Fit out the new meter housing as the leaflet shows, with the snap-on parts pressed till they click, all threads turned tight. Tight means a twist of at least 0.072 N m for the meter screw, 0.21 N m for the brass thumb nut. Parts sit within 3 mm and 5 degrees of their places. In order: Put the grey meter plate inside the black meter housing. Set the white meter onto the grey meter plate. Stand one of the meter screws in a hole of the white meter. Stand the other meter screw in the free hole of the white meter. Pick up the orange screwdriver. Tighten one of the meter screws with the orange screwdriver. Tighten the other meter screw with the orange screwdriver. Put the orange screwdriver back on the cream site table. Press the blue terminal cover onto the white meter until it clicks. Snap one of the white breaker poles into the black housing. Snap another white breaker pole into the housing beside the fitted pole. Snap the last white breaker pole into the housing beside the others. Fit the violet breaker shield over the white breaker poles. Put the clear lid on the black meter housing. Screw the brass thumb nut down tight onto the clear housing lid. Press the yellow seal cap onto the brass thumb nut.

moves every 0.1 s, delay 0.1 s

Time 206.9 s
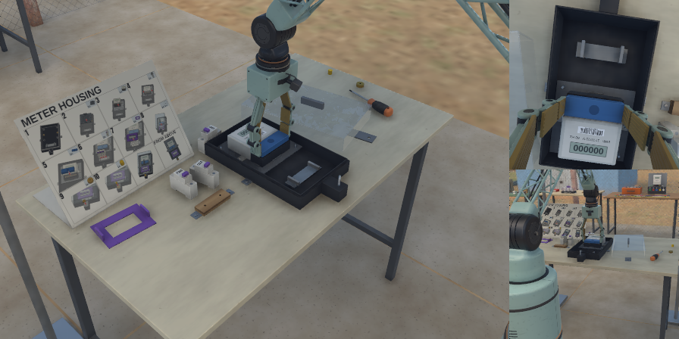C539 R515725561500600500433500426116e576557505

hold
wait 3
R500505500
R500508500
R499512500
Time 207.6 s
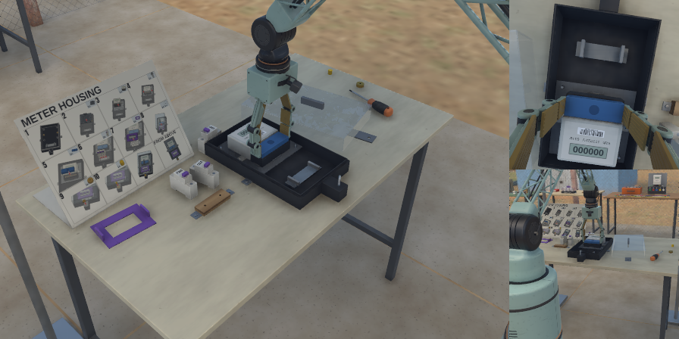C539 R515725561500600500433500426116e576557505

R500515500
R500515500
R500515500
hold
hold
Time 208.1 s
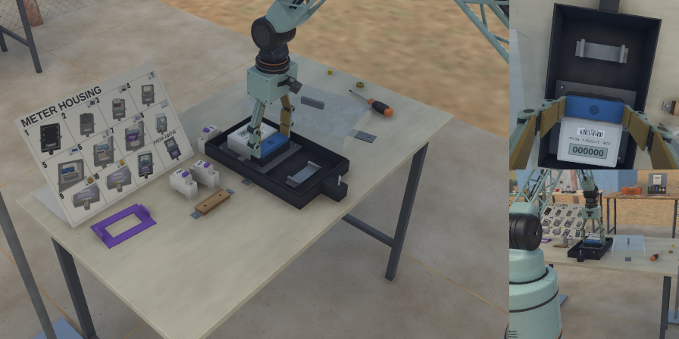C539 R515726561500600500433500426116e576557505

R500511500
R500507500
R500503500
R500500500
R500499500
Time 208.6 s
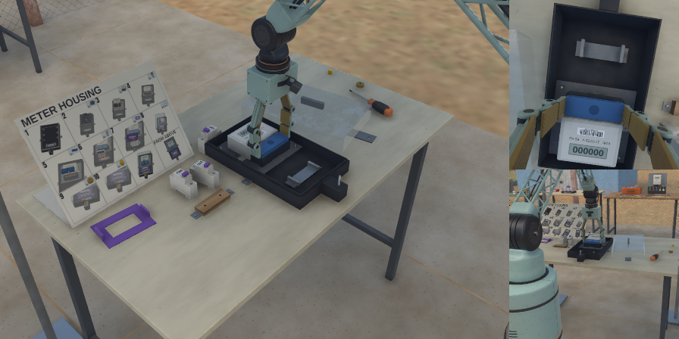C539 R515726561500600500433500426116e576557505

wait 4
R500499500500500500514
hold
hold
hold
